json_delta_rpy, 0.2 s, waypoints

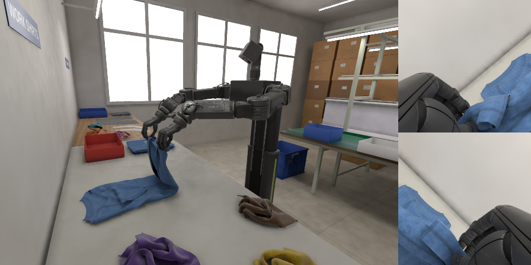R 708 -92 242, 15 0 -99, 99 -1 15, 3, tips 15 34 103, 17 50 105, 4 49 105, -10 45 102, -23 46 92. L 710 91 243, 17 0 -99, -99 1 -17, 4, tips 14 -34 103, 18 -50 105, 3 -50 105, -11 -46 103, -23 -46 92. Base. Camera 1041 835 514, -55 -80 -24, -83 56 3

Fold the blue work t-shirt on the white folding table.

{"right": {"position": {"x": -1.0, "y": 0.1, "z": 1.1}, "grip": 0.00, "thumb": {"thumb_x": -0.3, "thumb_y": 12.6, "thumb_z": -5.0}, "index": {"index_x": -0.7, "index_y": -9.3, "index_z": -3.4}, "middle": {"middle_x": 0.5, "middle_y": -4.1, "middle_z": -1.6}, "ring": {"ring_x": 0.1, "ring_y": -0.4, "ring_z": -0.2}, "little": {"little_x": 0.1, "little_y": 0.0, "little_z": 0.0}}, "left": {"position": {"x": -1.3, "y": -0.5, "z": 1.0}, "grip": 0.00, "thumb": {"thumb_x": 1.0, "thumb_y": -13.9, "thumb_z": -6.0}, "index": {"index_x": -0.7, "index_y": 9.0, "index_z": -3.7}, "middle": {"middle_x": 0.3, "middle_y": 4.1, "middle_z": -1.6}, "ring": {"ring_x": 0.2, "ring_y": 1.1, "ring_z": -0.4}, "little": {"little_x": 0.1, "little_y": 0.0, "little_z": 0.0}}, "base": {"forward": -0.1, "left": 0.0, "turn_left": 0.0}}
